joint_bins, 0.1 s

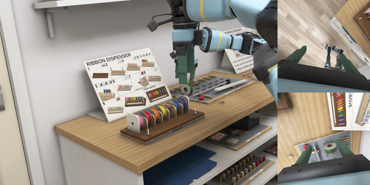R joints 130 69 -85 96 -96 95 -34, 543 -455 116, 17 -10 -98, 85 -48 20, 80. L joints 18 132 48 108 137 -97 45, 393 284 319, 0 0 -100, 0 -100 0, 110. Torso joints 308. Base. Camera 240 1131 523, 32 -91 -28, -95 -30 -8

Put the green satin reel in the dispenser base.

126 131 129 121 127 126 118 185 128 128 128 128 128 128 128 255 128 128 128 128
